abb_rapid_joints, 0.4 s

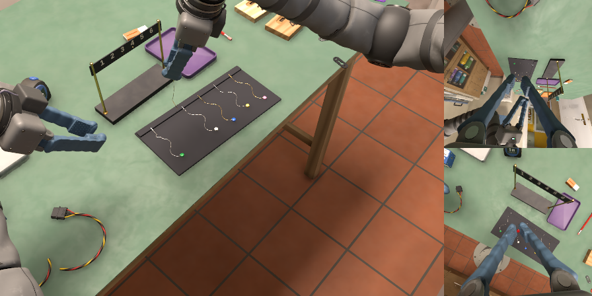R joints 56 14 -42 94 91 -136 62, 625 -63 170, 33 11 -94, 58 -81 11, 6. L joints 63 27 -45 64 -127 119 66, 622 130 165, -16 -62 -76, 97 -24 0, 14. Camera 176 349 748, 38 -46 -80, -77 -64 1
T_ROB_R: MoveAbsJ [56.0,13.5,-42.1,93.5,91.0,-135.6,62.2], vmax, fine, tool0;
T_ROB_R: g_MoveTo 6.3;
T_ROB_L: MoveAbsJ [63.3,27.0,-44.9,64.4,-126.8,118.8,66.3], vmax, fine, tool0;
T_ROB_L: g_MoveTo 14.0;

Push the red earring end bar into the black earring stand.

T_ROB_R: MoveAbsJ [61.1,15.2,-42.7,97.1,96.4,-138.5,84.3], vmax, fine, tool0;
T_ROB_R: g_MoveTo 0.0;
T_ROB_L: MoveAbsJ [62.7,20.1,-44.8,63.3,-129.1,114.7,72.3], vmax, fine, tool0;
